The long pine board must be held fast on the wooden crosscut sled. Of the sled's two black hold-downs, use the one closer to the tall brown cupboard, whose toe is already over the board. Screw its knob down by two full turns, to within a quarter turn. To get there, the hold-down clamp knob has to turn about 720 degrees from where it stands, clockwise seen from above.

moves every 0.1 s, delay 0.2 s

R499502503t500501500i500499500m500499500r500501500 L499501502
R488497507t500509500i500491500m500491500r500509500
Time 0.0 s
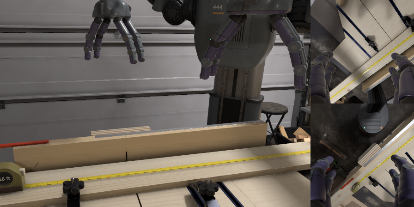C517 R471531477502600501588499452151t522412676i522587676m478587676r478413676e442448585 L548527389500600498414501551151t522588676i522412676m478412676r478588676e638474425

R488503520t500512500i500488500m500488500r500512500
R484507534t500511500i500489500m500489500r500511500
R479508545500502501500t500508500i500489500m500489500r500511500
R479511548501503501500t500505500i500489500m500489500r500511500e511490514
R481520549504504499500t500505500i500489500m500489500r500511500e516476507
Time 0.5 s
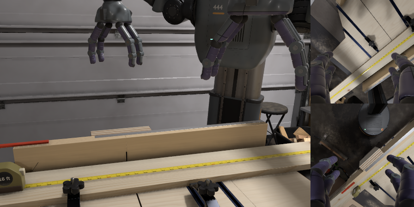C517 R468534488502600501587498452128t522426676i522574676m478574676r478426676e440460599 L548527389500600499414500551151t522588676i522412676m478412676r478588676e638474425

R482521547505505498500t500506500i500489500m500489500r500511500e519467506
R484525547506506497500t500507500i500489500m500489500r500511500e514475505
R487525542506506497500t500508500i500489500m500489500r500511500e504492500
R491529541508505496500t500508500i500489500m500489500r500511500e491514495
R497536542510502494500t500509500i500489500m500489500r500511500e480537490
